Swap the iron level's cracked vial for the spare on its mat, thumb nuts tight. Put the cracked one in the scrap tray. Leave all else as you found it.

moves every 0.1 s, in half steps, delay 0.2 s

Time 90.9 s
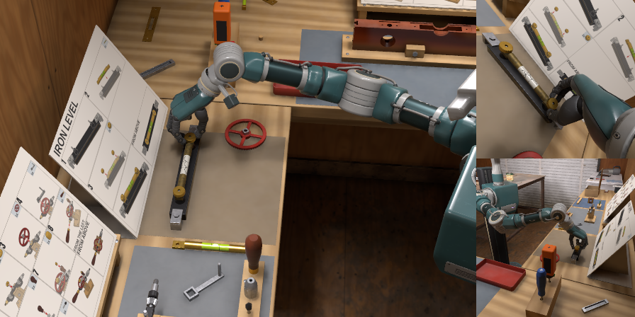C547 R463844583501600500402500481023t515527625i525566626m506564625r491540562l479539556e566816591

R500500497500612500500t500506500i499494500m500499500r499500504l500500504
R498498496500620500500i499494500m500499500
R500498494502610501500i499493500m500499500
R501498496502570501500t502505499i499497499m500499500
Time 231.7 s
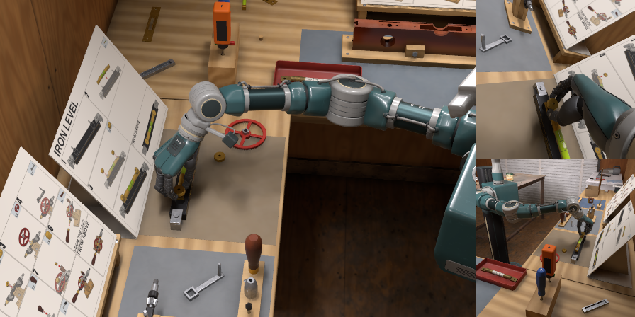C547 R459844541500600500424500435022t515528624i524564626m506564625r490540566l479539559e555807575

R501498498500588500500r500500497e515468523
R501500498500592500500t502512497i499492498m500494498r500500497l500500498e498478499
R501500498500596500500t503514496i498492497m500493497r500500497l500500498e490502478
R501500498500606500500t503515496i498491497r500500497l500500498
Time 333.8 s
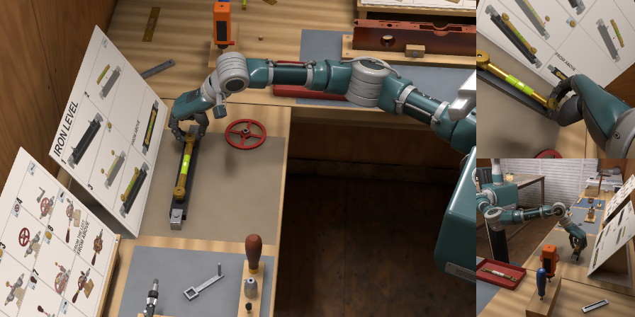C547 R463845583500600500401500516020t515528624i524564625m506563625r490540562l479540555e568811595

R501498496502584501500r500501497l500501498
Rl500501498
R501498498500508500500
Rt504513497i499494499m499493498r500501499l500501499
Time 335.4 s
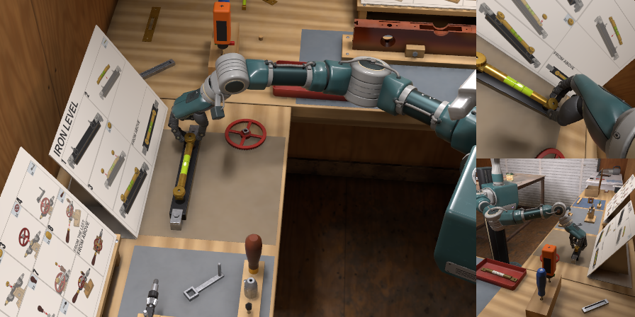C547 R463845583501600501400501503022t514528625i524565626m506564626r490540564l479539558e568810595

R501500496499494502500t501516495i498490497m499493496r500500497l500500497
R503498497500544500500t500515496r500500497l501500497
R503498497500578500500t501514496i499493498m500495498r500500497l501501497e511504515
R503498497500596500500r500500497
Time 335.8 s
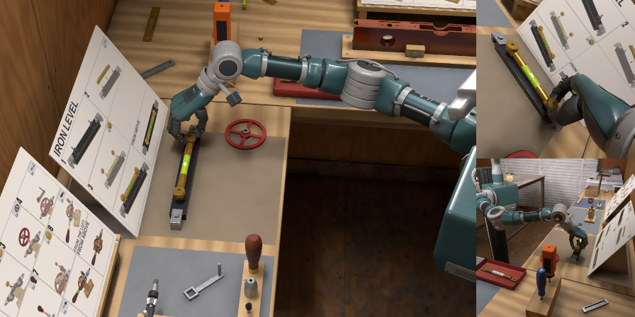C547 R463845583500600500405500468020t515528624i524564625m506563625r490540564l479539558e566811593

R501498498500600500500t503515496i499492498m500493498r500500497l500500498
R500498497500608500500i498491498r500500497l500500498
R500498497500618500500l500500498
R500498497502604501500t501508498i499496499m500497499r500500499l500500499
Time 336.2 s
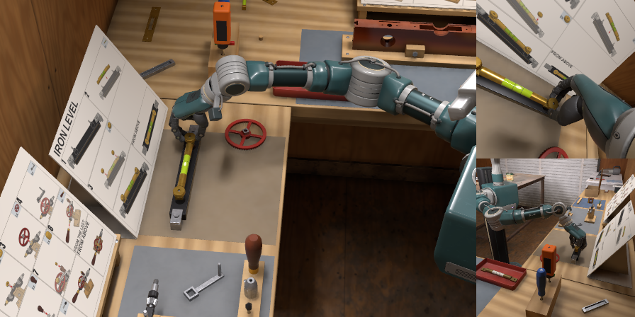C547 R463845583501600500404501526020t514529624i524564625m506563625r490540560l479540555e568810594

R501498496502568501500t500501500i500501500m500501500r500500502l500500501
R501498498500504500500t501500500i501502500m500502500r500500502
R501498498498436499500t501499500i500503500m500502500
R503500500500396500500t501499500i500503500m500502500
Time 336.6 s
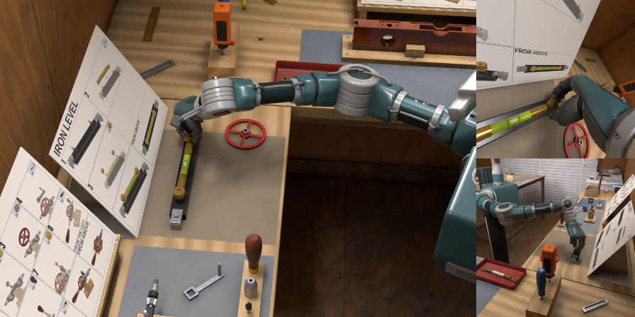C547 R463845583500600500441500580021t512528624i524564626m506563625r490540559l479540553e560807583

R503500500500386500500t500498500i500503500m500503500e540512555
R503500497500390500500t501502500i499495500m500496500r500500506l500499505e530504536
R501496496500396500500
R501498496499402502500t501502500i500496500m500495500
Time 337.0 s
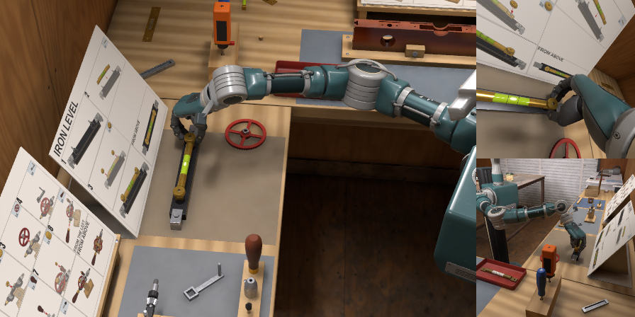C547 R464845583501600500407501537027t514526625i524568626m506566625r490540560l479540554e567810593

R500498494499420502500t501504499i499496499m500499499r500501501
R502498494499452502500t501510498i499493498m500497498r500501498l501500499
R504498493499498502500t501515496i499491497m500494497r500500497l501500497e502494501
R504498495499546502500t502516495i499491497e513494519
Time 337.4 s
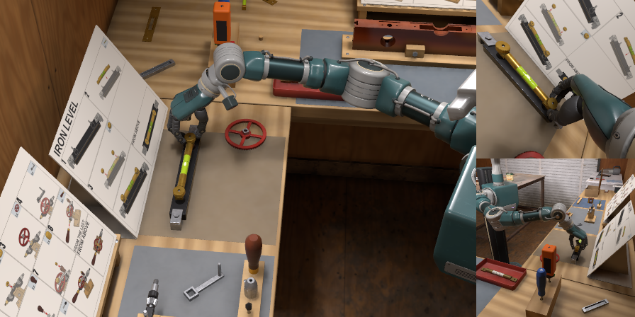C547 R463845584501600501404501473022t515528625i524566626m506563626r490540566l478539559e567811593

R504498495500580500500t502516495i499490497m500493497r500500497l501500497e515504516
R502498494500596500500t503515496r500500497
R501498496499602502500t504515496m500492497l500500498
R500498494499610502500r499500497l500500498
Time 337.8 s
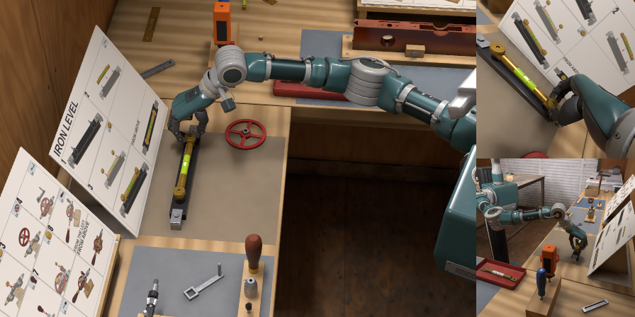C547 R463845583500600500400500493019t513530624i524565626m506563625r491540563l479539556e568811595

R500498494500620500500
R500498494502598501500r500501497l500501498
R500498494502552501500
hold
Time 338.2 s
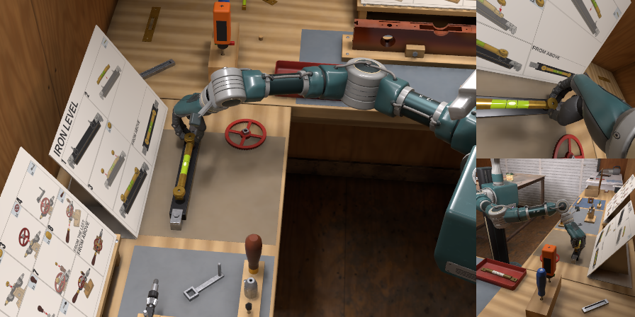C547 R464845583500600499422501563019t513529624i525564626m506562625r490540559l479539553e563809589

Rt506517495r500501499l500501499
hold
R498498496500502500500t504512497i499494498m500496498
R498498496500510500500t501503499i500498499m500499499
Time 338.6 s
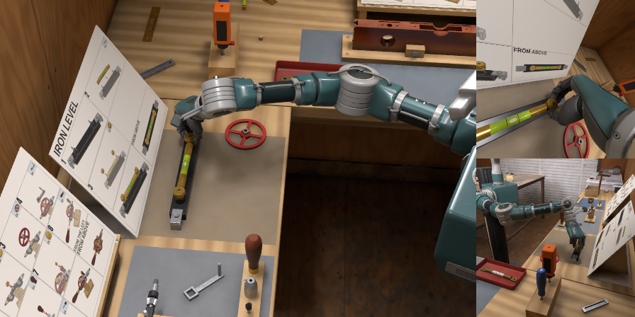C547 R464845583500600500438500579019t513529624i525564626m506562625r490541557l479540552e560808584

R498500496500506500500t499500500i500501500m500501500r500499501l500499501
R498500496500466500500t500499500i500502500m500501500
R500500497500420500500t501499500i500502500m500502500e540514558
R503500500500396500500t501498500i500503500m500502500
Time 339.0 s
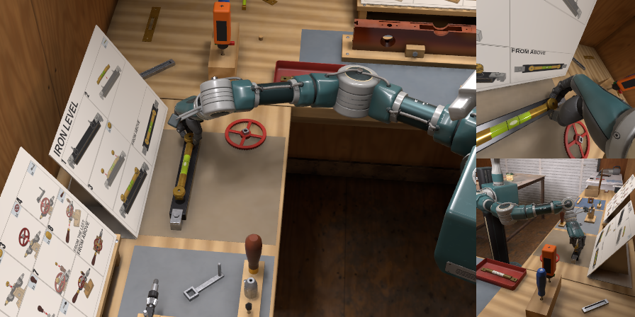C547 R463845583500600500441500581021t512528624i525564625m506563625r491541557l478541552e559807583

R504498498500392500500t502502500i499496500m500501500r499500508l501499507
R501498496499396502500t502502500i499494500
R500498497499402502500i499497500r500500506
R500500497499434502500t502510498i499495498m500496499r500500501
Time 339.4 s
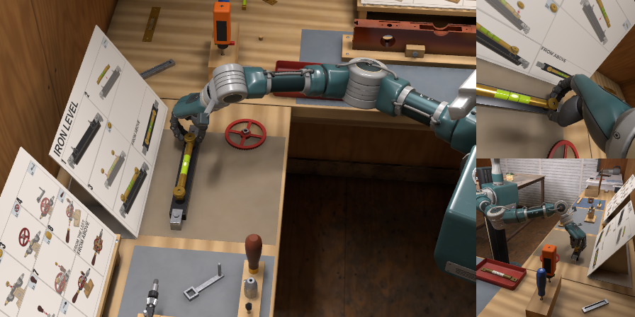C547 R464845583501600500405501531025t513526624i525566626m506566625r490540560l479539554e567811593

Rt502521494i498491497m500491497r500500497l500501498
R503498497499520502500t502525491i498488496m499490496
R503498497500556500500r500500497l501500497e503488505
R501498498500580500500t501524492i498487496m499490496r500500497l501500498
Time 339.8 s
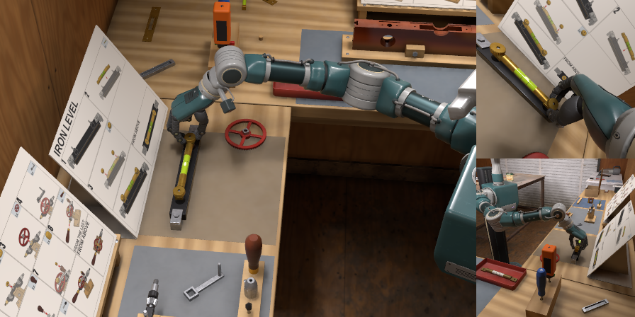C547 R463845583500600500401500485021t516528624i524564625m506564624r490540565l479539559e567813594

R500498497500586500500t502524492m500489496l501500498
R500498497502588501500t503527490i498485495m500488495r500500497l500500498
R501498498502586501500l500500498
R501498498500558500500r500501497l500500498
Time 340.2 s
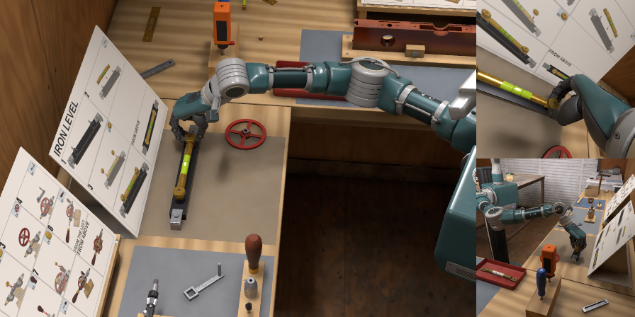C547 R463845583500600500405500531019t514530624i524564625m505563624r490540561l479540555e567810594

R500498500500526500500i497487495l500501498
hold
hold
R501498498500504500500t504523492i498490497m500491496r500501499l500501499
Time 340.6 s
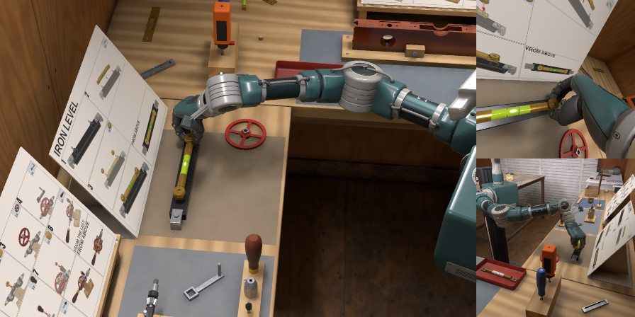C547 R463845583500600500425500566018t512529624i525562625m506563624r490541558l479540553e563809588

R501498498500508500500t502509498i499496499m500497499l500500499
R501498498500510500500t500499500i500501500m500501500r500500501l500499500
R501498498501504498500t500499500i500501500m500501500r500499501l500499501
R501498498501470498500t500499500i500502500m500502500e510498516
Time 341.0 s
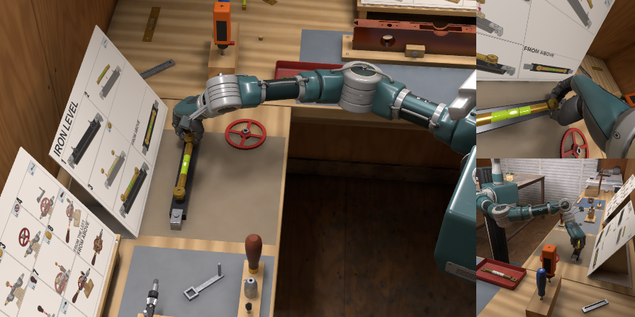C547 R463845583499600500427500569019t512529624i525563625m506563624r490542557l478541551e563809588

R501498498501434498500t500499500i500502500m500502500
R503498500500414500500t501496500i500505500m500505500r500500501l501500501
R501498498500408500500t503502500i499497500m501499501r500499508l501499507
R501500496500406500500i499495500m501497501
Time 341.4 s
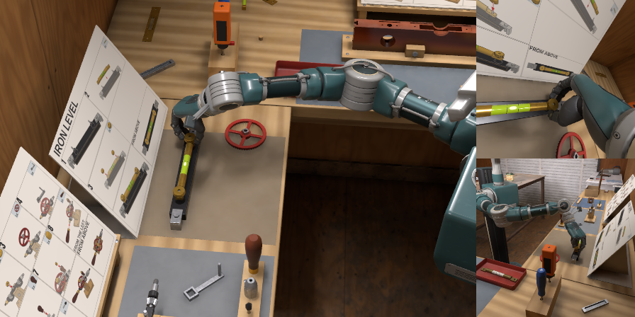C547 R463845583501600501416500554025t512526625i525565625m506565625r490541558l478540552e565809591

R501500496499412502500t502502500m500496500
R501500496499442502500i499500500m500494500
R503500497499480502500t500502500i499498500m500499500
R504498495500524500500t500512497i499492498m500496498r500501499l500500499e505494504
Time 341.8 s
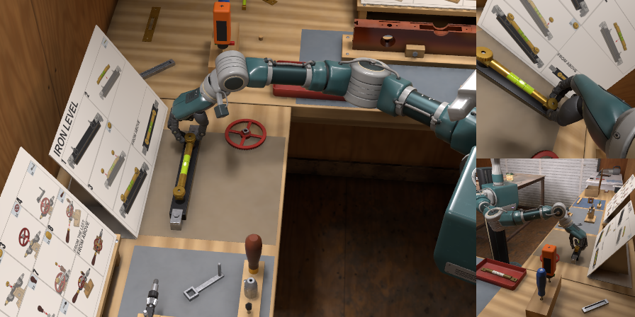C547 R463845583500600501400501495023t515526625i524565626m507564625r490540565l479539559e568812595

R504498495500558500500t501521494i498488496m499493496r500500497l500500497
R501498496500580500500t502524492i498486495m499490495
R501498496499586502500t504525491i497485495m499488495r500500497l501501497
R501498498499588502500t505527490i497484495m500488495r500500497e473480470
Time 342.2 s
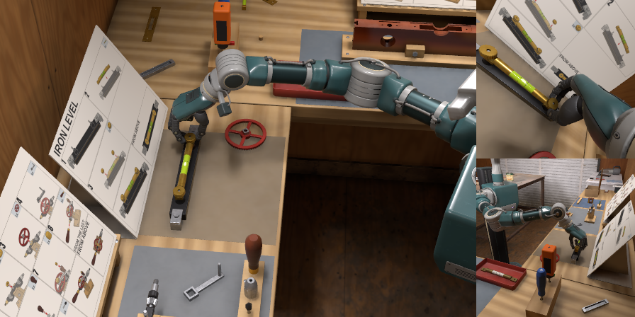C547 R463845583500600500400500503020t514529624i524564626m506563625r490540564l479539558e568811595

R501496498500584500500r500500497l501501498
R500496497500556500500r500500497l500500498
Rr500500497l500500498
hold
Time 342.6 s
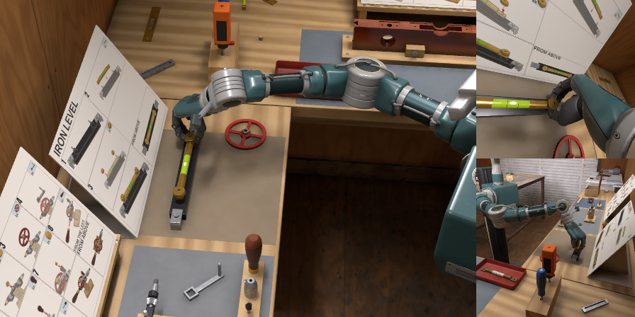C547 R463845583500600500419500559019t514529624i524563626m506562625r491540561l479540555e564808590

Rt506528490r499501498l500501498
hold
R501498498501502498500t503515496i499492498m500494498l500500499
R501498498501508498500t499500500i500500501m500499500r501499501l500499501
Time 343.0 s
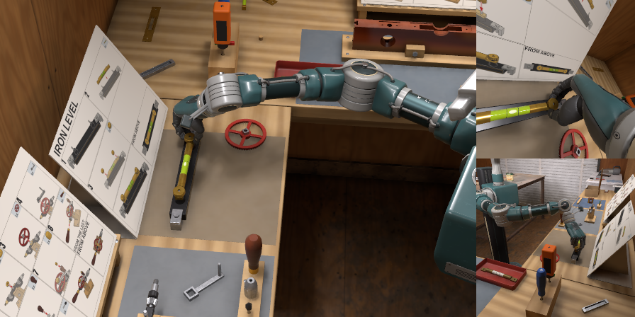C547 R463845583500600500425500567019t513529624i524563626m506562625r490540557l479541552e563808588

R501498498500510500500t500499500i500501500m500501500
R501498498500510500500t500499500i499502500m500502500
R503498497500488500500t501499499i499502499m500502499
R501498496500450500500t501498500i500503500m500503500
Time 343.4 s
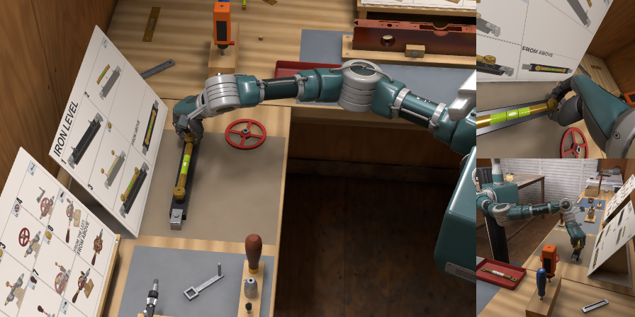C547 R463845583500600500429500570023t512526625i524564626m506563625r491540558l478540552e562807587

R503500497500422500500t501496500i500506499m500506500r499500503l500500502
R503500500502410501500t501497500m500506500l501498503
R503500497502408501500t502506500i500493499m500496500r499501507l501499507e521514525
R500500497500408500500t501506500i500495500m500496500
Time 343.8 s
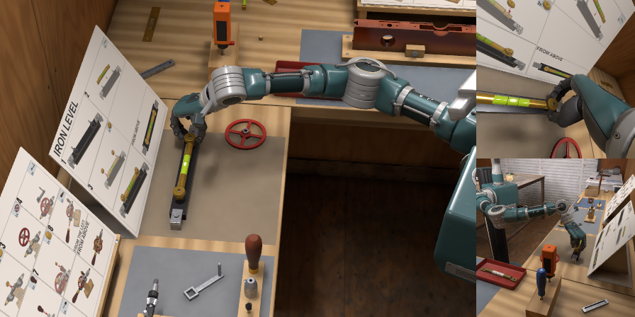C547 R463845583501600500409501541031t513523624i524569626m506568625r490539560l478540554e566809592

R500498497499426502500t501506500i500495500m500496500
R501500496499458502500t501500500i500501500m500496500
R503498497500502500500i500501500
R503500497500544500500t500502500i500498500m500501500
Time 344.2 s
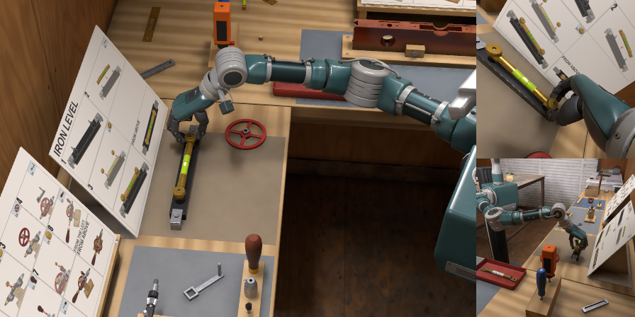C547 R463845583500600500401500486024t515527625i524566626m506565625r490540566l479539560e568811595

R503500497500572500500t500513497i499493498m500496498r500500499l500500499
R501498496500584500500t502522493i498489497m499491496r500500497l500500497
R500498497500588500500t503528489i498485495m499487494e478480473
R500498497502590501500t504524492i498487496m500489496r500500497l501500497
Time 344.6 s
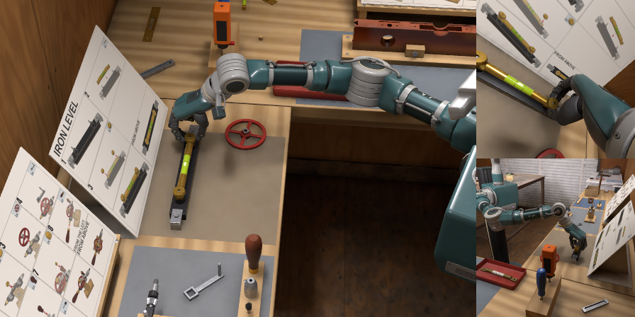C547 R463845583500600500402500518021t514529624i524565625m506564625r490540565l479539559e568811595

R500496497502570501500t504525491i498487496m500489496r500500497l501501497
R498496499502538501500t505526490i497486496
R500496500500512500500t506527490i498487496m499489495r500500497l500500498
Rl500500498
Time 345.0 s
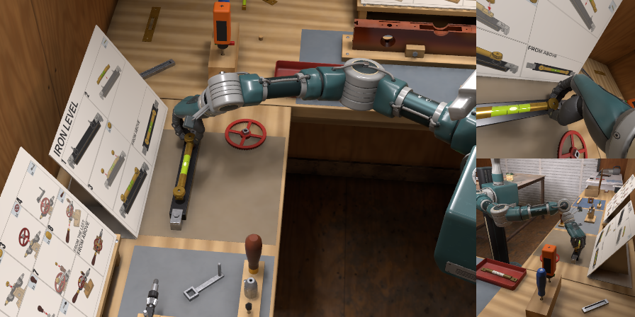C547 R463845583500600500424500565019t513529624i524564625m506563625r490540561l479540555e564808589

Rr500501497l500500498
Rt504521493i498490497m500492497
R501498498500504500500t501507498i499497499m500497499r500500501l500500501
R501498498500508500500t500499500i500501500m500501500
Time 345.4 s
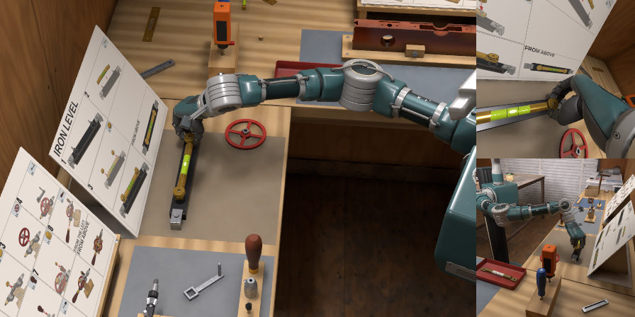C547 R463845583500600500426500567019t514529624i525563625m505562624r490541558l479540553e563808588

R500498497500510500500t500499500i500501500m500501500
R500498497500502500500t500499500i500502500m500502500
R501498498500470500500t501499500i500503500m500503500
R501498498500434500500t501496500i500505500m500506500r500500501l501500501
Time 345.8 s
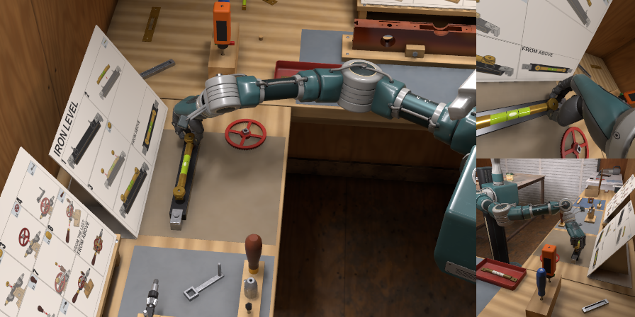C547 R463845583500600500429500571023t513526625i525565626m505564625r490540560l478540554e562807587

R503498500500414500500t502496500i499504500r500500502l500500502e530512542
R503500497500408500500t501501500i499496500m501497501r500500506l500499505
R503498497500408500500t501502500m501496501
R501500496500414500500i500494500m501495500
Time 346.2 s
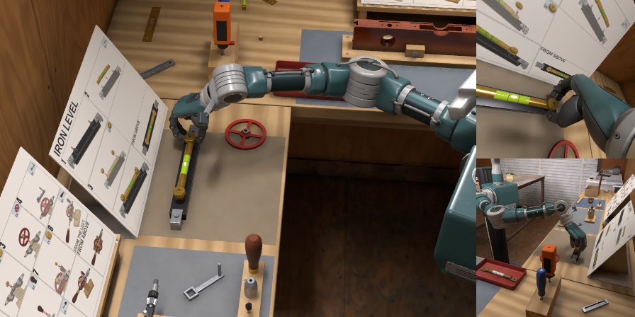C547 R463845583501600500406500534032t515523625i524569626m505569625r490540561l478540555e566809593

R500498497500442503500i500499500m500494500
R501500496499478502500m500497500
R503498497500524500500t501509498i499495498m500497498
R504498495500560500500t501519495i498489497m499492496r500500497l501501498
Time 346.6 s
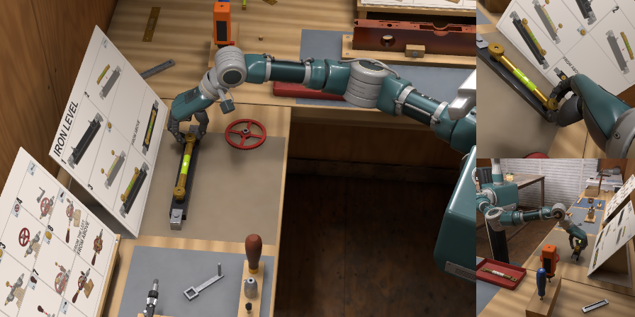C547 R463845583500600500401500485024t515525625i524565626m506563626r490540566l478539559e568811594

R503498497500580500500t503528490i498485495m499487493e495482496
R503498497500586500500t503524492i498487496m499488495r500500497l501501497
R501498498500588500500t504521493i498488496m500490495r500500497
R500498497502584501500t504517495i498490497m500492497l500500498
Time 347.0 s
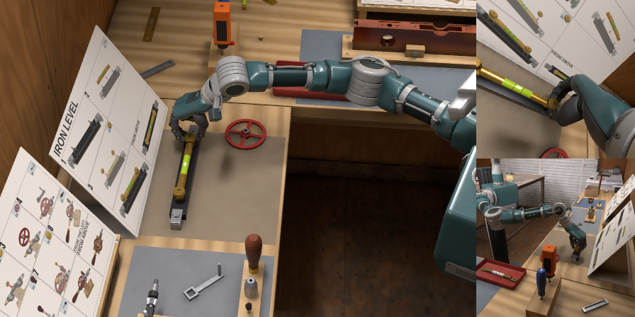C547 R463845583500600500403500525019t514529624i524563625m506562625r490540563l479540557e568810595

R500496497502556501500r500500497l500500498
Rt505520493i498489496m500491496l500500498
Rt506523492i497488496m500489495r500501497l500501498
Rt507526490i497487495m500488494l500501498
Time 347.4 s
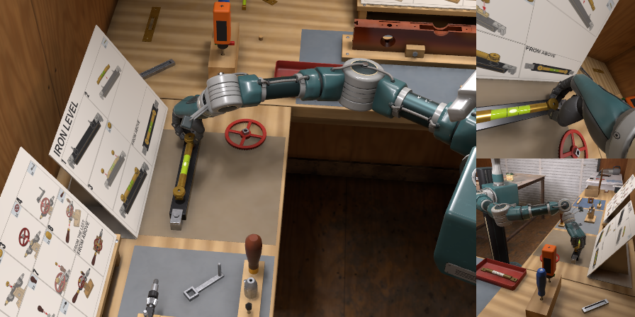C547 R463845583500600500425500567019t513529624i524563625m506562625r490540560l479540554e563807589

Rm499488495r500501498l500501498
R501498498500502500500t504513497i499493498m499494498r500500499l500500499
R501498498500508500500t500499500i501500500m500500501r500499501l500499501
R501498498500510500500i500501500m501501500
R503498497500510500500t500499500i500502500m501502500
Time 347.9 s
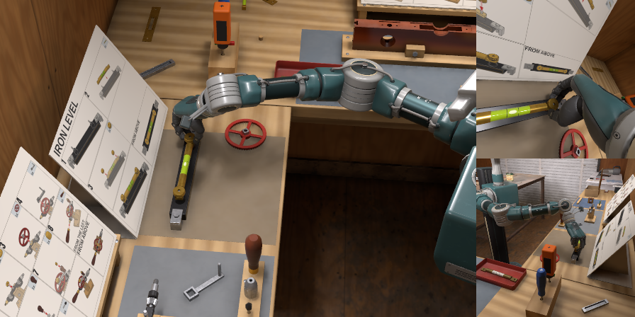C547 R463845583500600500426500567019t513528624i525563625m506562625r490541557l478541552e563807588

R503498497500488500500t501499500i499502500m500502499
R503498497500452500500t501498500i500503500m500503500e519506530
R501500498500422500500t501496500i500505500m500506500r500500502l500500502
R501500498500410500500t501498500i500504500l501499504
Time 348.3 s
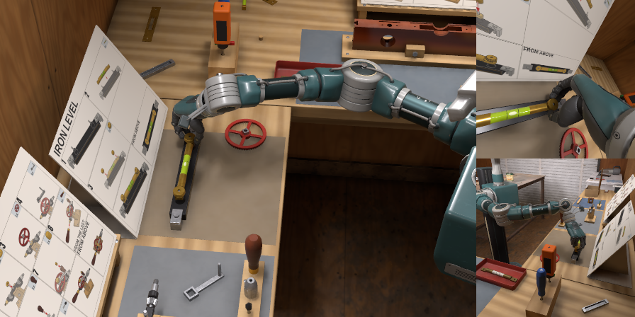C547 R463845583500600500424500565025t513526624i524565625m506565625r490540558l478540553e563807588

R501500496500408500500t502505500i499495500m500496500r500500507l501499506
R501500496500408500500i499495500m500495500
R501498498500426503500i499495500m500495500
R503500497499458502500t501499500i499500500m500495500
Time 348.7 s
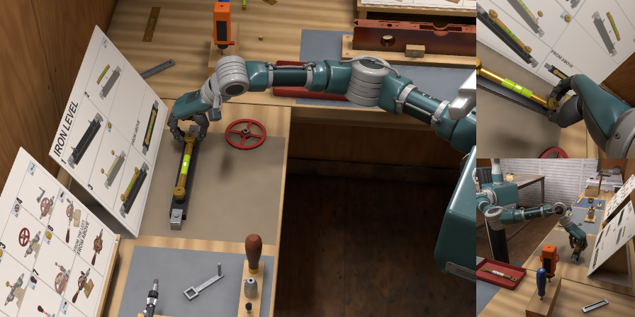C547 R463845583501600500401501510025t514526624i524566625m506566625r491540564l479539558e568810595

R503500497500502500500t500505499i499497499m500498499
R501500496500544500500t501516496i499491497m500494497r500500498l500500498e502486504
R503498497500572500500t502525492i499487496m499490495r500500497
R503498497500584500500l501500497
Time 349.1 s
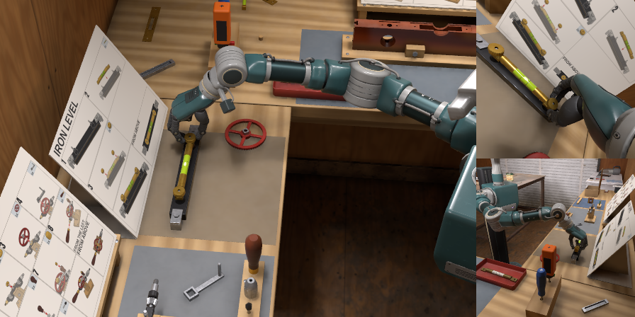C547 R463845583500600500400500491022t515527624i523565625m506564625r491540566l479539559e568812595

R500498497500588500500r500500497
R500498497500590500500t506522492m500490496r500500497l501501497
R501498498502572501500t508524491i497488496m500489495
R501498498502538501500t510525491i497488496m500488495r499500497l500500498
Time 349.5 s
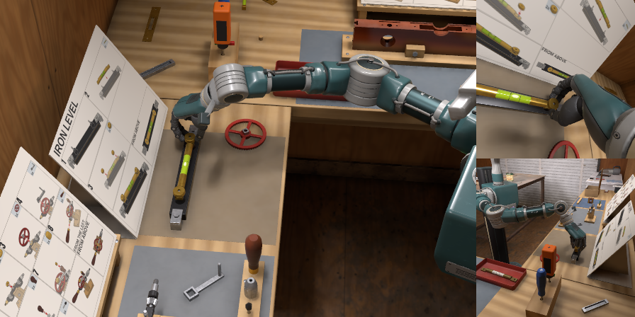C547 R463845583500600500411500546018t510530624i525563625m506563624r491540562l479539556e567808593

Rt511525491l500500498
Rt512525491r500501497l500500498
hold
R501498498501502498500t510520494i498491497m499491497
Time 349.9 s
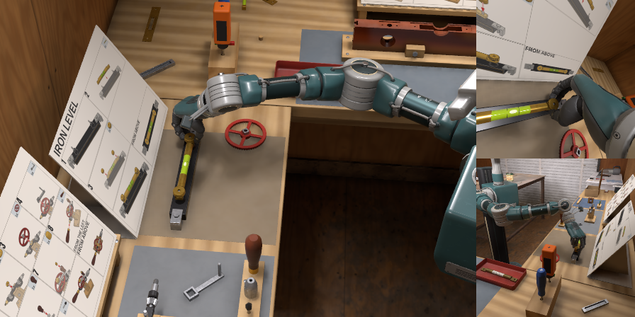C547 R463845583499600500425500566018t509530623i525563625m507563624r490540559l479540553e563807589

R501498498500506500500t503507499i499497499m500497499r500500501
R501498498500510500500t500499500i500501500m500501500r499499501l500500501
R501498498500512500500t500499500i500501500
R501498496501504498500t500499500i500502500m500502500
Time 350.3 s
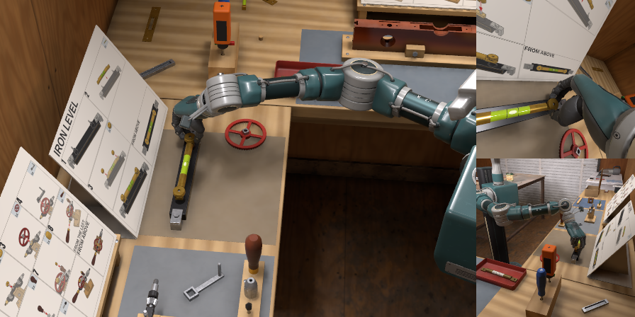C547 R463845583500600500427500568020t509529624i525563625m507563625r491541558l479540552e563807588

R501498496500470500500t500498500i500502500m500503500
R501498496500434500500t502496500i500505500m500505500r500500501l500500501e527508539
R504500501500414500500t504496500m500504500r500500503l501499502
R503498500500408500500t506504501i499497501m499498501r500500507l501499506
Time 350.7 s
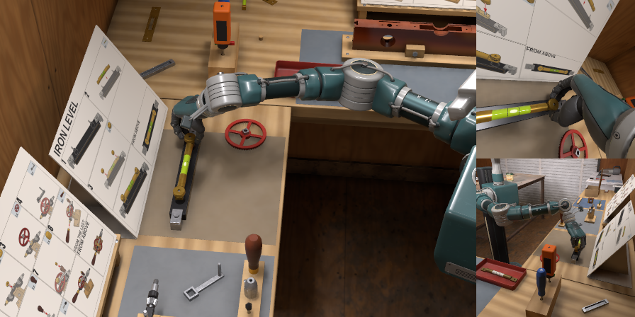C547 R463845583500600500420500560025t509526624i525566625m507566625r490540558l478540553e563807588

R500500497500408500500i499496501
R500500497500414500500i499494500m500495500
R501500496500442503500t501501500i500497500m500494500
R503500497500478503500i500498499m500495500
